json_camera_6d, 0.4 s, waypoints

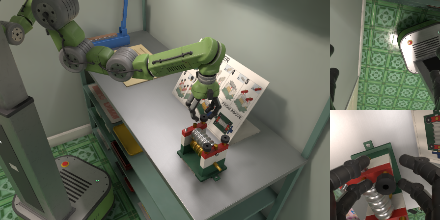R 138 15 1009, -1 77 64, 97 -14 19, 37, tips 19 -26 146, 18 26 147, -18 25 146, -18 -26 147. L -595 -401 1496, -2 77 63, 63 50 -60, 126, tips 18 74 147, 18 -74 147, -18 -74 147, -18 74 147. Base. Camera 809, 2 -77 -63
{"right": {"position": [0.138, 0.015, 1.009], "rotation": [-0.231, -0.620, 0.750, 0.973, -0.138, 0.186], "gripper": 0.037, "thumb": [0.019, -0.026, 0.146], "index": [0.018, 0.026, 0.147], "middle": [-0.018, 0.025, 0.146], "ring": [-0.018, -0.026, 0.147]}, "left": {"position": [-0.595, -0.401, 1.496], "rotation": [0.780, -0.386, 0.492, 0.625, 0.503, -0.597], "gripper": 0.126, "thumb": [0.018, 0.074, 0.147], "index": [0.018, -0.074, 0.147], "middle": [-0.018, -0.074, 0.147], "ring": [-0.018, 0.074, 0.147]}, "base": [0.000, 0.000, 0.000]}

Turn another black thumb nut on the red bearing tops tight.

{"right": {"position": [0.126, 0.022, 1.000], "rotation": [-0.934, -0.238, 0.268, 0.358, -0.591, 0.723], "gripper": 0.037, "thumb": [0.019, -0.026, 0.146], "index": [0.018, 0.027, 0.147], "middle": [-0.018, 0.026, 0.146], "ring": [-0.018, -0.026, 0.146]}, "left": {"position": [-0.595, -0.401, 1.496], "rotation": [0.780, -0.386, 0.492, 0.625, 0.503, -0.597], "gripper": 0.126, "thumb": [0.018, 0.074, 0.147], "index": [0.018, -0.074, 0.147], "middle": [-0.018, -0.074, 0.147], "ring": [-0.018, 0.074, 0.147]}, "base": [0.000, 0.000, 0.000]}
